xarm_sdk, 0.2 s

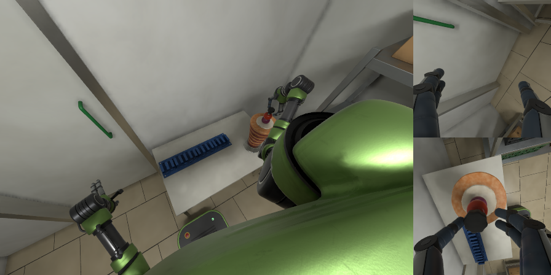R 450 -704 452, 0 0 -100, -99 12 0, 52, tips 0 -39 146, 12 30 147, -12 30 146. L 478 335 332, 74 22 -64, -61 -18 -77, 126, tips 0 75 145, 12 -74 147, -12 -74 147. Base. Head -29 56. Camera 97 -34 1071, 49 -27 -83, -48 -88 0
right.set_servo_cartesian([449.8, -704.3, 451.9, -179.9, -0.1, -96.9])
right.set_gripper_position(352)
right.move_thumb(0.0, -39.0, 145.9)
right.move_index(11.5, 30.5, 146.6)
right.move_middle(-11.5, 30.3, 146.5)
left.set_servo_cartesian([478.3, 335.2, 331.6, -129.5, 0.1, -73.8])
left.set_gripper_position(850)
left.move_thumb(0.0, 75.2, 145.4)
left.move_index(11.5, -74.1, 146.5)
left.move_middle(-11.5, -74.1, 146.5)
base.move(0.0, 0.0, 0.0)
head.move(-28.6, 55.6)

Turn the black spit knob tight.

right.set_servo_cartesian([468.7, -722.5, 450.7, -180.2, 0.1, -96.0])
right.set_gripper_position(303)
right.move_thumb(0.0, -30.3, 144.9)
right.move_index(11.5, 30.5, 146.7)
right.move_middle(-11.5, 31.0, 146.4)
left.set_servo_cartesian([477.6, 333.8, 332.4, -129.4, 0.1, -73.8])
base.move(-0.1, -0.1, -0.1)
